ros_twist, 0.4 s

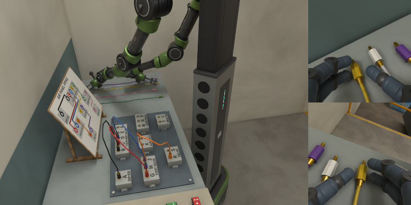R 410 -171 19, -60 -61 -52, -80 47 36, 19, tips 0 -17 144, 12 19 147, -12 20 147. L 765 176 19, 70 50 -52, 34 -86 -37, 20, tips 0 18 145, 12 -19 147, -12 -19 147. Base. Camera -531 1032 822, 52 -66 -54, -80 -59 -6

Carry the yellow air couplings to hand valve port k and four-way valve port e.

right_twist: {linear: {x: 0.001, y: 0.000, z: 0.000}, angular: {x: 0.00, y: 0.00, z: 0.00}}
right_gripper: {position: 0.010}
right_thumb: {thumb_x: 0.000, thumb_y: 0.020, thumb_z: -0.002}
right_index: {index_x: 0.000, index_y: -0.015, index_z: 0.000}
right_middle: {middle_x: 0.000, middle_y: -0.016, middle_z: 0.000}
left_twist: {linear: {x: 0.001, y: 0.000, z: 0.000}, angular: {x: 0.00, y: -0.01, z: -0.01}}
left_gripper: {position: 0.010}
left_thumb: {thumb_x: 0.000, thumb_y: -0.020, thumb_z: -0.001}
left_index: {index_x: 0.000, index_y: 0.017, index_z: 0.000}
left_middle: {middle_x: 0.000, middle_y: 0.014, middle_z: 0.000}
cmd_vel: {linear: {x: 0.000, y: 0.000}, angular: {z: 0.000}}
